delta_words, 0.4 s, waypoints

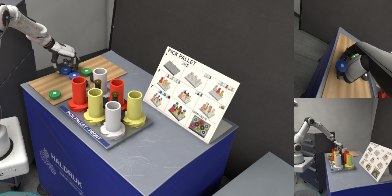R -383 1018 1628, 1 100 0, 85 -1 53, 52, tips 22 31 176, 34 104 178, 9 104 178, -14 57 91, -30 56 82. Base. Camera 1053, 4 59 81, 100 -6 0

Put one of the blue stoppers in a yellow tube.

R up 8 cw 1 tipleft 1 close 15t501514498i499493499m500492498r499500494l500502494 B500500500
